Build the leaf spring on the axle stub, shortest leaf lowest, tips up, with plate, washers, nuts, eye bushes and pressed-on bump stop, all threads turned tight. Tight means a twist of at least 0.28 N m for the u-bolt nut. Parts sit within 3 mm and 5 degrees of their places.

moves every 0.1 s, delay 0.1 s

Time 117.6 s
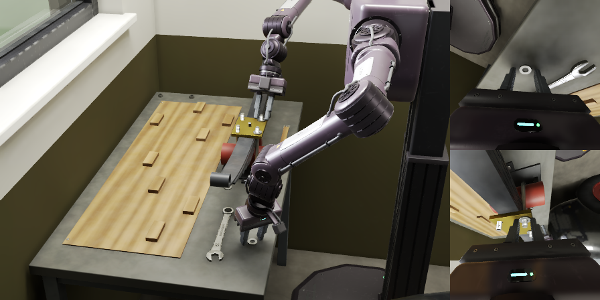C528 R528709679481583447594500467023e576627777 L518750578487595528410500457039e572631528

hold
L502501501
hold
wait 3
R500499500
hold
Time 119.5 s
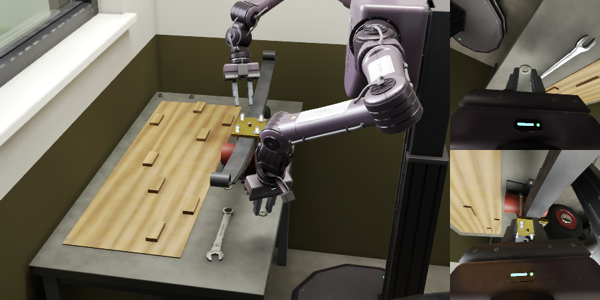C528 R513705695511585449598500521033e566618770 L526729586489595529406500466024e586628525

R491531524503470501500 L509474544500519499500
R498540521503470502500 L502477546500522499500
R504545518503470503500e474521467 L498479547500524500500
R508545516503471503500e479529472 L497480547500524500500
R511542514502474503500e485529477 L496480547500524500500
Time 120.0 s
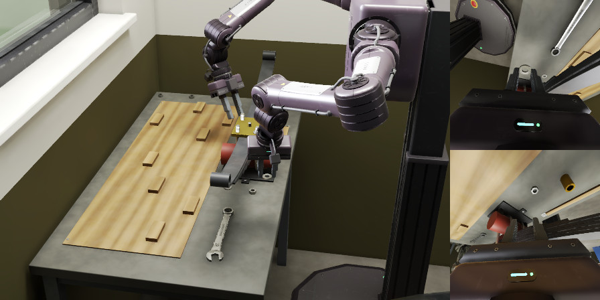C528 R509723708533588466571500571033e549620751 L529715609501595531400500503024e568628529

R509533512501479502500e490526480 L494481547500524500500
R507523508501485502500 L493482547501524500500
R504512504501492501500 L491483547501521500500e453489543
L489485547500517500500
L486488546500512500500
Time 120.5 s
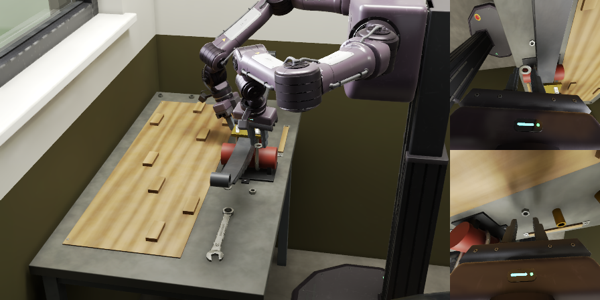C528 R512739713540590481543500590033e544631743 L524706634514595528411500545024e539624547

R502499501 L483491546501507501500
L480494543500503501500
L480496539500501500500
L485501529
L492506517
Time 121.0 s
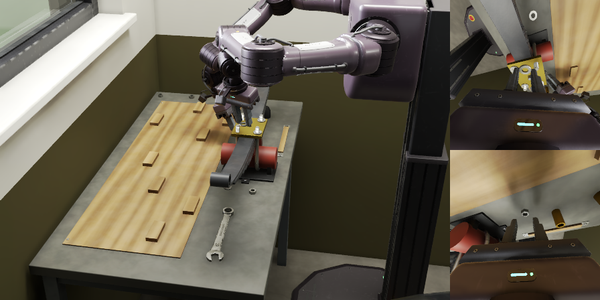C528 R512739713540590481543500590033e544631743 L513701658518595525417501556024e523622571

L497505507
hold
hold
hold
hold
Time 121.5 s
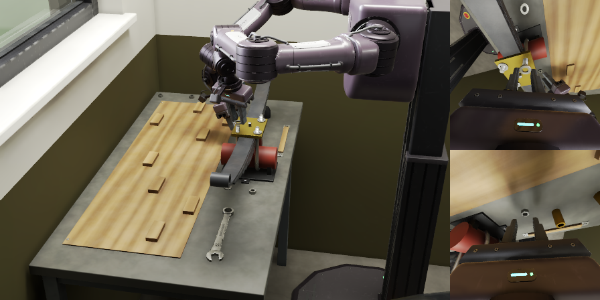C528 R512739713540590481543500590033e544631743 L510703663517595526417500556024e521623576

hold
L501499499
R502500499 L501499498
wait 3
L501501500
L501503500
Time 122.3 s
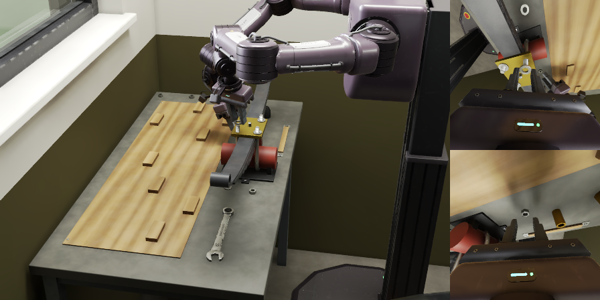C528 R512740713540590481543500590033e544631743 L510703663517595526417500556024e521623576

L501505499
L501505499
L500505499
L500505500
L501505500
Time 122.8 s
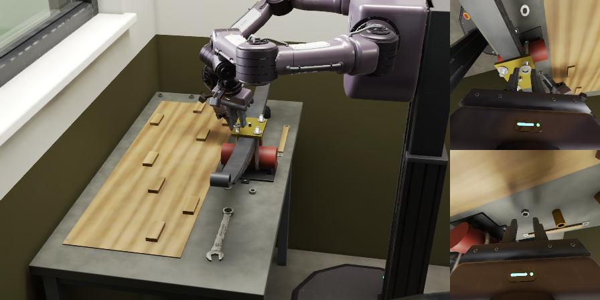C528 R512740713540590481543500590033e544631743 L510706662518595526417500556024e521624576

L501505500
L501505500
L501505499
L501505499
L501503499
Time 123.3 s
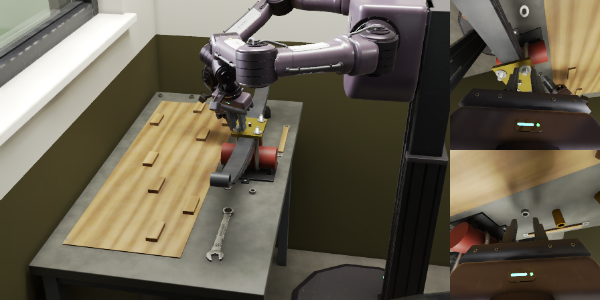C528 R512740713540590481543500590033e544631743 L510709663518595526417500556024e521626576

Le500498503
hold
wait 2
L501499500500500500512
hold
hold
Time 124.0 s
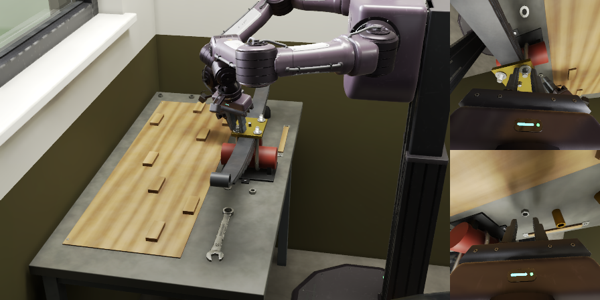C528 R512740713540590481543500590033e544631743 L510710662518595526417500556024e521625576

hold
hold
hold
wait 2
L500488498500501500500
L497478495500504500500
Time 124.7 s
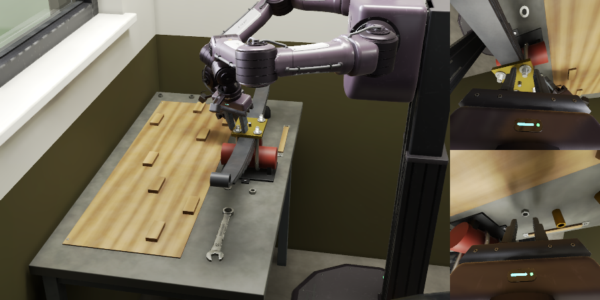C528 R512740713540590481543500590033e544631743 L510710662518595526417500556036e521625576

L486487487501515499500
L476504479502525498500
L474521480503530497500
L478534486503531496500e491503537
L487543488502531496500
